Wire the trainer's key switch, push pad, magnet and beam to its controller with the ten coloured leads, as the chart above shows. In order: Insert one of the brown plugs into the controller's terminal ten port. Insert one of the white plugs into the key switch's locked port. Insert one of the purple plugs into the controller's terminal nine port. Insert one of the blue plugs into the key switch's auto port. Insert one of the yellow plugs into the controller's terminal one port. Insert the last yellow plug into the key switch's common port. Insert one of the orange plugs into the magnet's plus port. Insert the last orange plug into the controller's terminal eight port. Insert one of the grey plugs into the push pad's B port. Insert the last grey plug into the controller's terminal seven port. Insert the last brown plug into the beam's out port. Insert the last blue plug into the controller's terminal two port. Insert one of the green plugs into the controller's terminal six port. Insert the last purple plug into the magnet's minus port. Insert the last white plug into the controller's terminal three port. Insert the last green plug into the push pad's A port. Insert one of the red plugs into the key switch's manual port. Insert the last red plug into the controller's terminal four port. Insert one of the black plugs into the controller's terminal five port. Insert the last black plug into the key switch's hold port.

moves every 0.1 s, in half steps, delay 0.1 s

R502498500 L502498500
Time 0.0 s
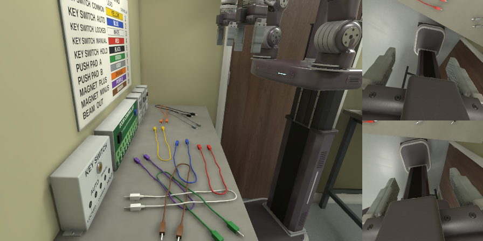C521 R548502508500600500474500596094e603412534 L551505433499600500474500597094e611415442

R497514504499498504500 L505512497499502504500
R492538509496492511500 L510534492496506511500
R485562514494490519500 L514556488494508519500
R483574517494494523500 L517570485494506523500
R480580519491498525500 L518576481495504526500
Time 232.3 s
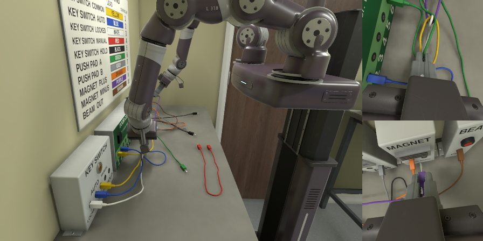C521 R463574546441581501501500600011e518464527 L466592427496582557600500506003e495482391

L504488500498488500500
L506488500500488498500
L506488500500488498500
L506488500500488500500
L508490499500486500500
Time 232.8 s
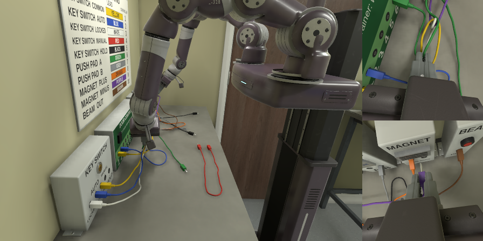C521 R463574546441581501501500600011e518464527 L467590428491582556599500517003e496478392

L508490499500484500500
L508490499498484500500
L508490499498486500500
L510490499500486500500
L510492499500486500500
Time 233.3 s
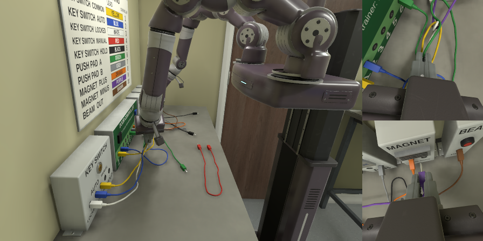C521 R463574546441581501501500600011e518464527 L468587428483583554595500530003e498474394

L510492499500484500500
L510492499500484500500
L510492499500484500500
L510494499500484500500
L510494499500484500500
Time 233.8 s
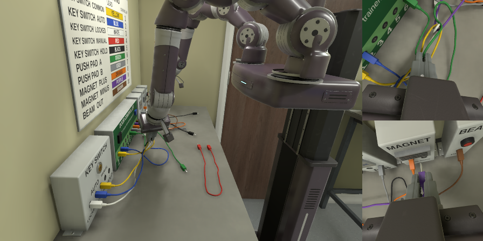C521 R463574546441581501501500600011e518464527 L470586428476583551590500543003e501472395

L512494499500484500500
L510492499500486500500
L508496499500492500500
hold
R502498498
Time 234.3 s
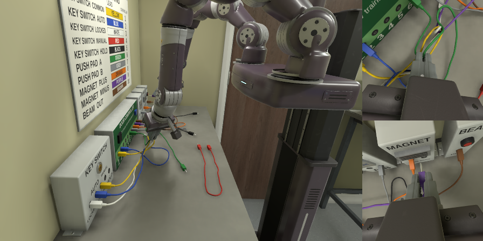C521 R463574546441581501501500600011e518464527 L472585429470582548585500553003e503470398

hold
hold
hold
L504498498
L506498498
